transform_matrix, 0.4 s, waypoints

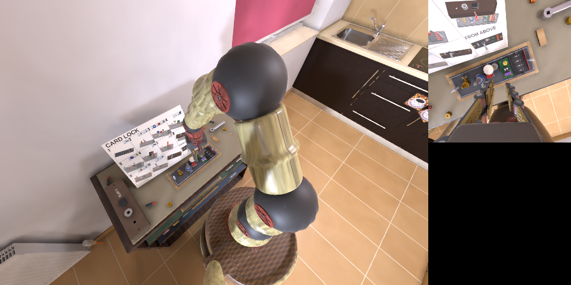R 433 29 130, 0 0 -100, -12 -99 0, 27. Base. Camera 36 157 901, 47 -26 -84, -49 -87 0
matrix: 0.993 -0.118 0.001 0.433 -0.118 -0.993 0.000 0.029 0.001 0.000 -1.000 0.130; gripper: 0.027
base: 0.000 0.000 0.000

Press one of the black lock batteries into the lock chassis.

matrix: 0.840 -0.543 -0.005 0.410 -0.543 -0.840 0.002 0.127 -0.005 0.001 -1.000 0.125
